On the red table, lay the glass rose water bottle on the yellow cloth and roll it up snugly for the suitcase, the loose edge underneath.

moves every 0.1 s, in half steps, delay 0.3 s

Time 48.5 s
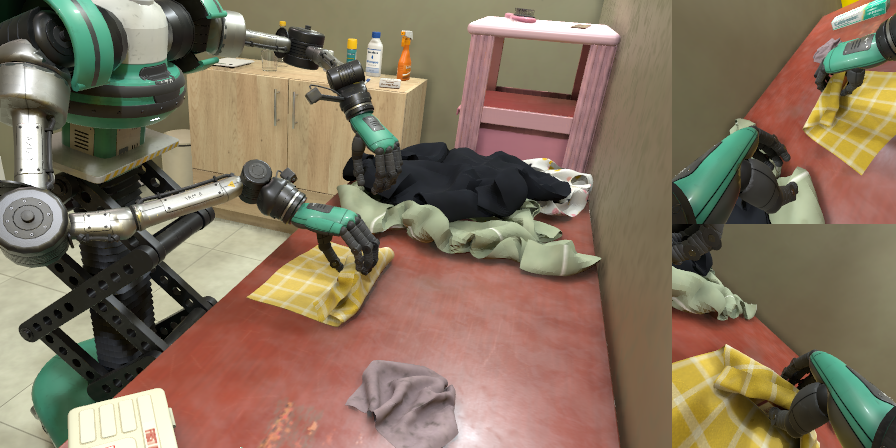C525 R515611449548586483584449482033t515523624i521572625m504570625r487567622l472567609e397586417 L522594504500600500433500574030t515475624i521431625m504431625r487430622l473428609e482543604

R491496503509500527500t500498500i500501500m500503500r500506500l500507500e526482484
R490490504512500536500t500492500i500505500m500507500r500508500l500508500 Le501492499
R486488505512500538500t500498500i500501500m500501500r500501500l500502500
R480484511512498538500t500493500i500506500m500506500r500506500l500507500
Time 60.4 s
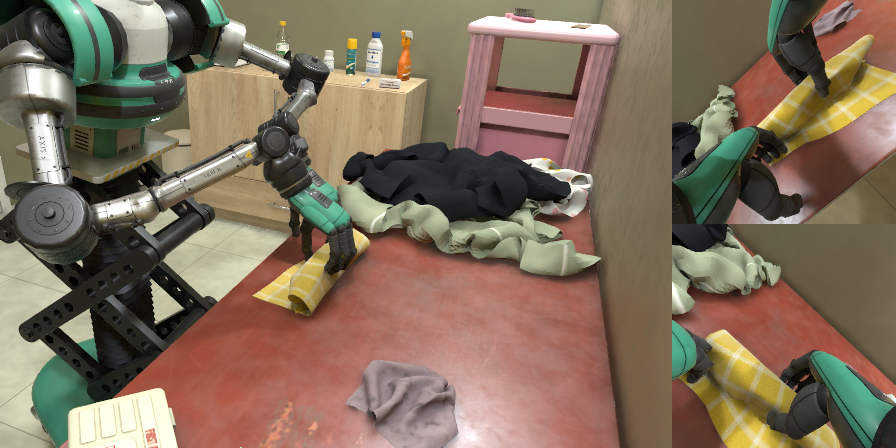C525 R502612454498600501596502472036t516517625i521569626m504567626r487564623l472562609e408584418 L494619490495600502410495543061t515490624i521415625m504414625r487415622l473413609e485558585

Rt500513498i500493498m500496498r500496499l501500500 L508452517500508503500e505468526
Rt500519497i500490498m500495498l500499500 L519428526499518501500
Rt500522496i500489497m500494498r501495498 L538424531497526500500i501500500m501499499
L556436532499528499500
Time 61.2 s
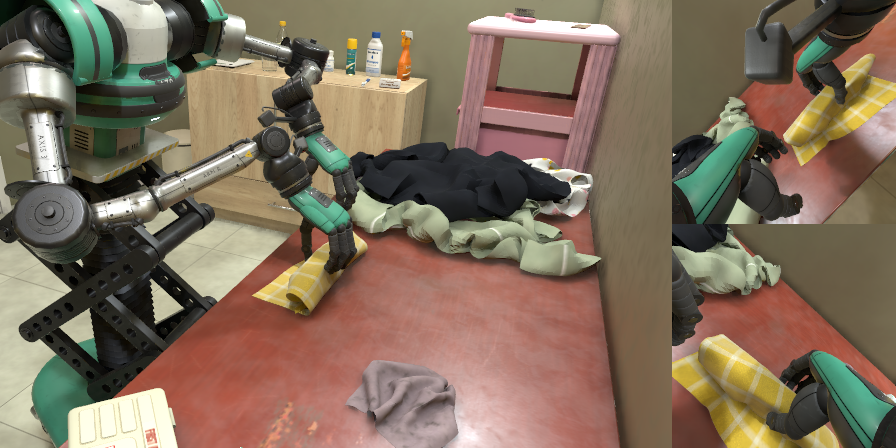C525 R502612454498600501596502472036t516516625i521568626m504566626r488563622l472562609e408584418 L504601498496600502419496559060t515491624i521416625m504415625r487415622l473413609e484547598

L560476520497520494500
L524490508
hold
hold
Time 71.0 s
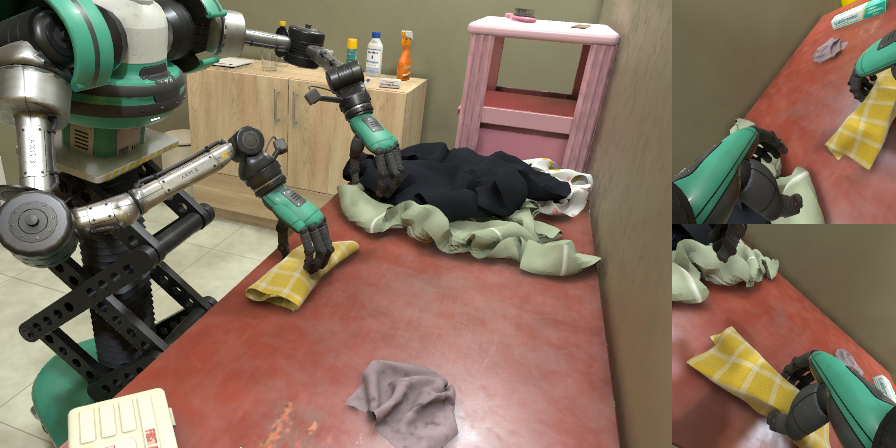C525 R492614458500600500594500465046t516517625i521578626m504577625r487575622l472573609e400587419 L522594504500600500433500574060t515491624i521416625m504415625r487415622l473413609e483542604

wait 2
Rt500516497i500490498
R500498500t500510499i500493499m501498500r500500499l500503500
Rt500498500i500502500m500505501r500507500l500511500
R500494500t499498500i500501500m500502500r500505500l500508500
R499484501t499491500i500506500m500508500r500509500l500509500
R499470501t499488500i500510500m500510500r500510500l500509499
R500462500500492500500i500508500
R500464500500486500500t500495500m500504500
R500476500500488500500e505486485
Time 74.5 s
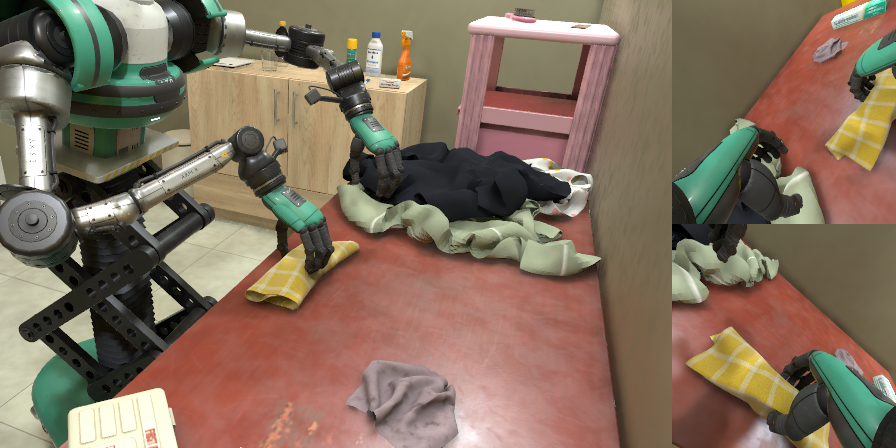C525 R492614458500600500594500465046t516516624i521578625m504576625r487574622l473574609e400587418 L522594504500600500433500574060t515491624i521416625m504415625r487415622l473413609e483542604

R500494500i500490499m500496500r500496499
R500490500t500515497m500495499
R503488500t500516497i500489498r500496499l500499500
R504488499
R506492497500502500500r500496500l500499500
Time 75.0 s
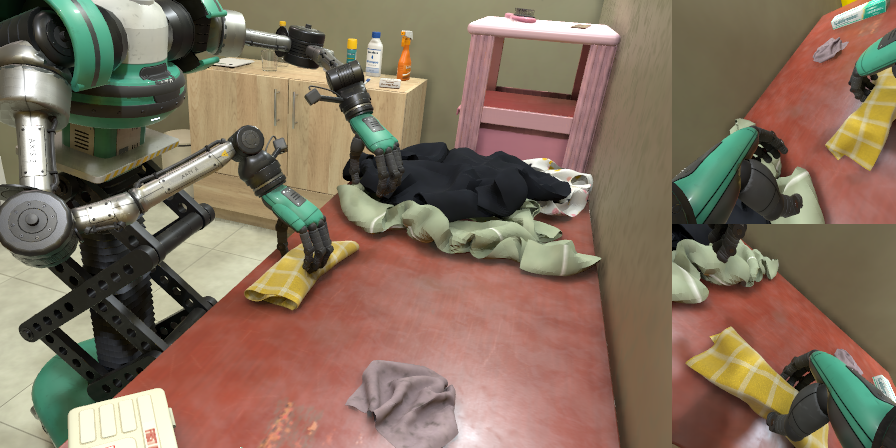C525 R492613458500600500594500465046t516516624i521577626m504575625r487573622l472572609e400586418 L522594504500600500433500574060t515491624i521416625m504415625r487415622l473413609e483542604

R507496499500504500500
R507502499
R504506499500502500500
R501508499
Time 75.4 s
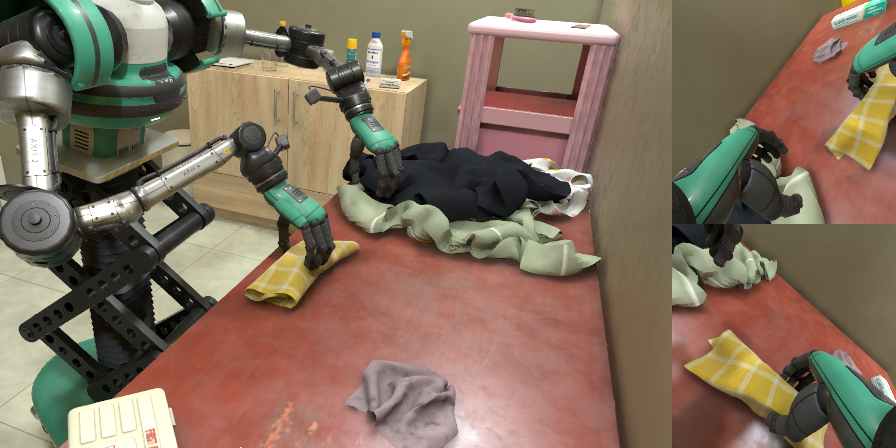C525 R493612458500600500593500464045t516515624i521576625m504575625r487573622l472571609e402586419 L522594504500600500433500574060t515491624i521416625m504415625r487415622l473413609e483542604

R500508500
hold
hold
hold
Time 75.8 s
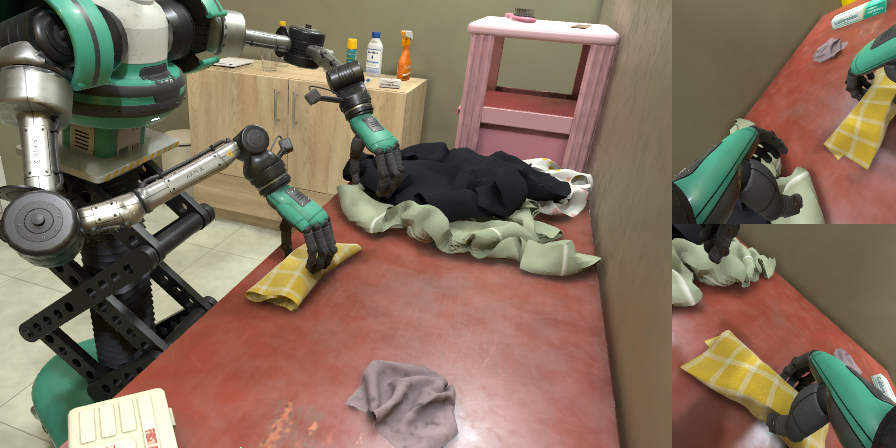C525 R494614457500600500593500463045t516515624i521576625m504574625r487572623l472571609e402587419 L522594504500600500433500574060t515491624i521416625m504415625r487415622l473413609e483542604

Rt500515498i500492499m500497499r500498499l500501500
R500498500t500509499i500496499m501500500r500501499l500505500
R500496500t499498500i500506500m500508500r500510499l500511500
R500490500t499500500i500503500m500504500r500507500l500508500 L497498500
R500466500t499494500i500508500m500509500r500510500l500510500 L493488504
R497440497t500488500i500511500m500511500r500511500l501510500 L487476510
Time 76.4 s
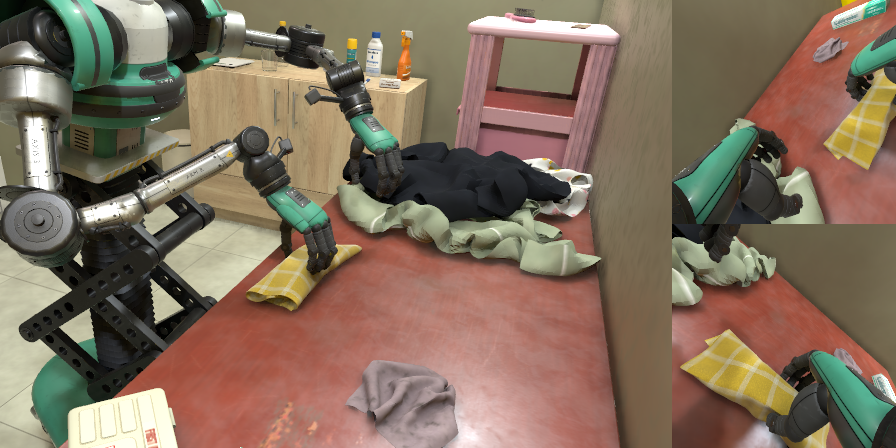C525 R494614457500600500593500463047t516515624i521577625m504576625r487575622l472576609e402587419 L522594504500600500433500574060t515491624i521416625m504415625r487415622l473413609e483542604

R486428477499496499500t500490500 L484470512
R473432457497490497500i500505500m500505500 L483470511
R460436435497486494500l500503499 L483472511
R452438424497484494500e428442431 L484470510
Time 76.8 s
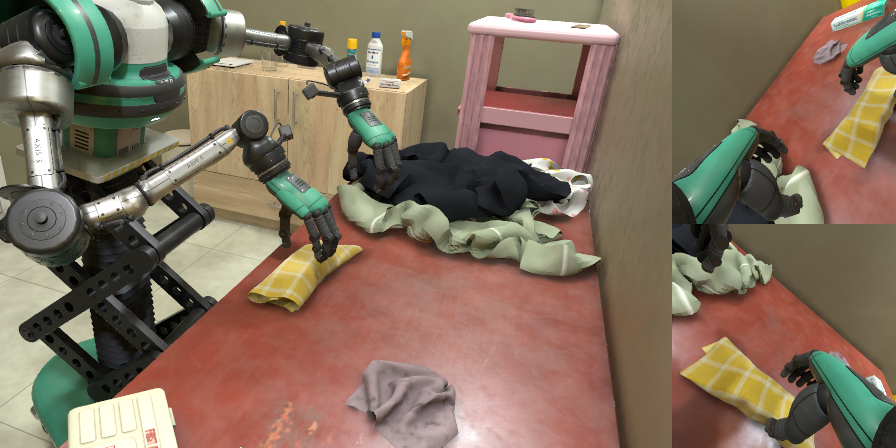C525 R493603456500600500593500464069t515505624i521589626m504589625r487589622l473590609e404585418 L520591505500600500433501574060t515491624i521416625m504415625r487415622l473413609e482540606

R448438417497482494500 L484470512
R449438418497482497500 L484470512
R449440421497482497500 L484472512
R453442428497482494500e410446481 L486474511
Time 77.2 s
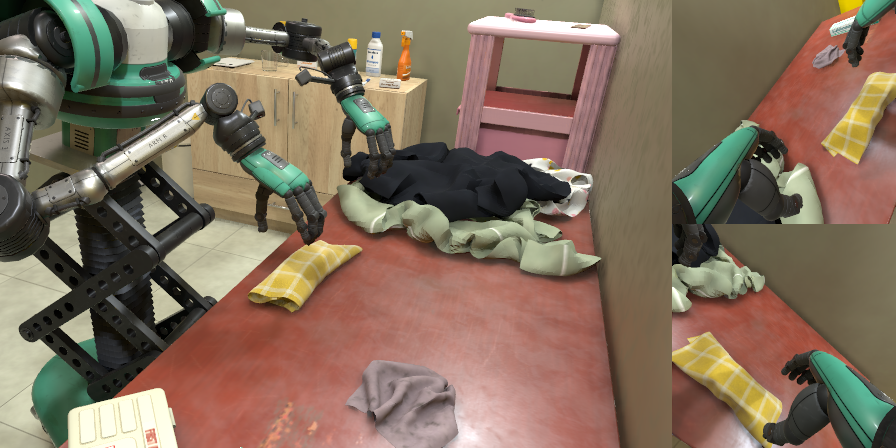C525 R483590441505600498597495475072t515503624i521590625m504590625r487590622l473592608e390574405 L517584508501600500433501574060t515491624i521416625m504415625r487415622l473413609e480538609

R470460454 L490482507
R489484480499496499500 L496492501
R500498494
hold
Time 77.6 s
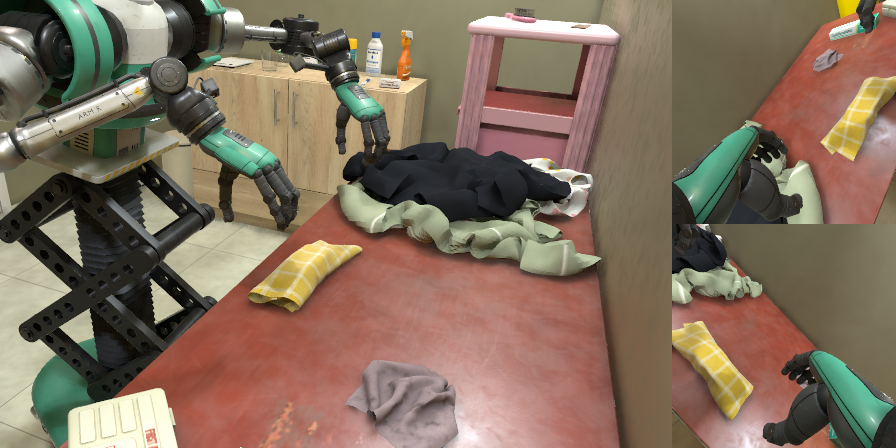C525 R474579427509600497599491487072t515503624i521590625m504590625r487590622l473592608e373562399 L514579510501600500433501574060t515491624i521416625m504415625r487415622l473413609e479537611

hold
hold
hold
hold
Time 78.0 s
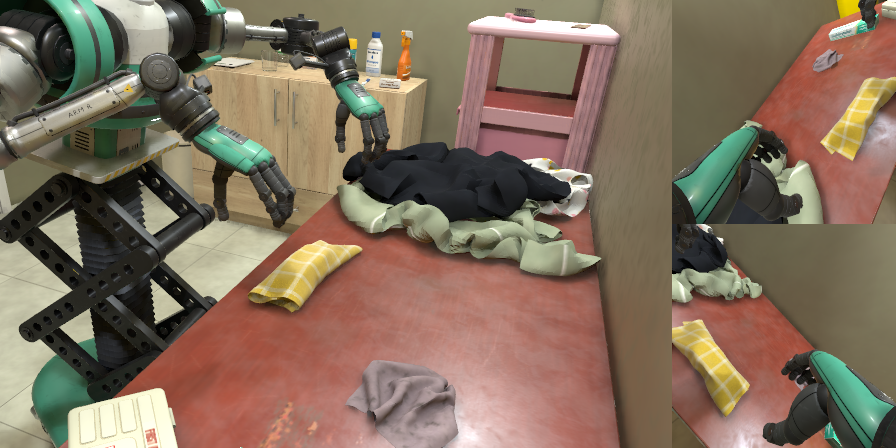C525 R474579426508600496599491487072t515503624i521590625m504590625r487590622l473592608e372562400 L514579510500600500433500574060t515491624i521416625m504415625r487415622l473413609e479537611

hold
hold
hold
hold
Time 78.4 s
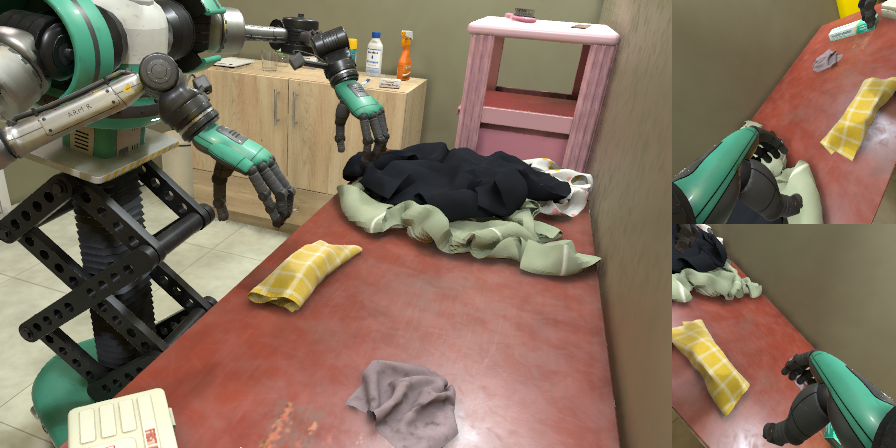C525 R474579426508600496599491487072t515503624i521590625m504590625r487590622l473592608e372562400 L514579510500600500433500574060t515491624i521416625m504415625r487415622l473413609e479537611

hold
hold
hold
hold
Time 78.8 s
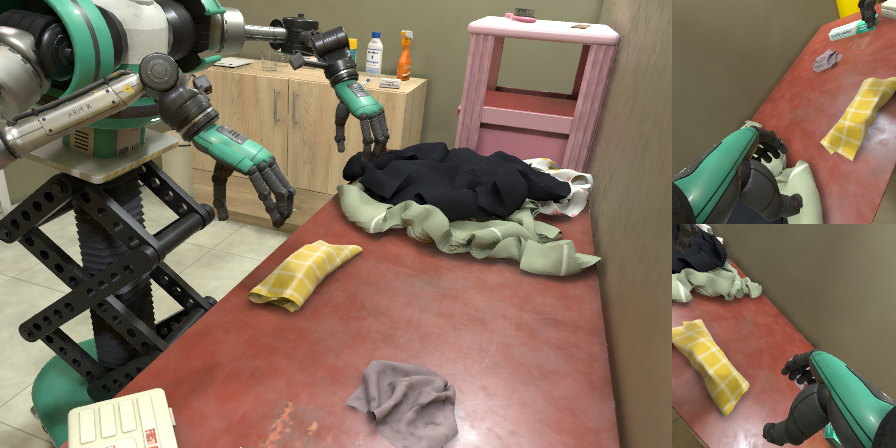C525 R474579426508600496599491487072t515503624i521590625m504590625r487590622l473592608e372562400 L514579510500600500433500574060t515491624i521416625m504415625r487415622l473413609e479537611

done
